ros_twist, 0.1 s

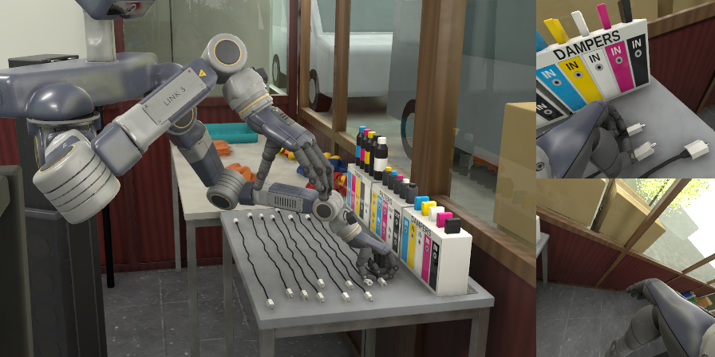R 520 -212 395, 0 0 -100, 100 0 0, 96, tips 15 -12 123, 21 106 124, 4 106 125, -13 107 122, -28 104 102. L 603 311 -3, 18 -33 -93, -87 -49 0, 6, tips 17 -32 106, 18 -62 108, 6 -43 74, -10 -40 66, -22 -39 59. Base. Camera 795 -1157 692, -31 91 -28, 95 32 0

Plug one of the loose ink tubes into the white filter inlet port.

right_twist: {linear: {x: 0.000, y: 0.000, z: 0.000}, angular: {x: 0.00, y: 0.00, z: 0.00}}
right_gripper: {position: 0.096}
right_thumb: {thumb_x: 0.000, thumb_y: 0.000, thumb_z: 0.000}
right_index: {index_x: 0.000, index_y: 0.000, index_z: 0.000}
right_middle: {middle_x: 0.000, middle_y: 0.000, middle_z: 0.000}
right_ring: {ring_x: 0.000, ring_y: 0.000, ring_z: 0.000}
right_little: {little_x: 0.000, little_y: 0.000, little_z: 0.000}
left_twist: {linear: {x: 0.007, y: 0.003, z: -0.005}, angular: {x: 0.00, y: 0.00, z: 0.00}}
left_gripper: {position: 0.001}
left_thumb: {thumb_x: -0.001, thumb_y: -0.027, thumb_z: -0.002}
left_index: {index_x: 0.000, index_y: 0.025, index_z: 0.000}
left_middle: {middle_x: 0.000, middle_y: 0.000, middle_z: 0.000}
left_ring: {ring_x: 0.000, ring_y: 0.000, ring_z: 0.000}
left_little: {little_x: 0.000, little_y: 0.000, little_z: 0.000}
cmd_vel: {linear: {x: 0.000, y: 0.000}, angular: {z: 0.00}}
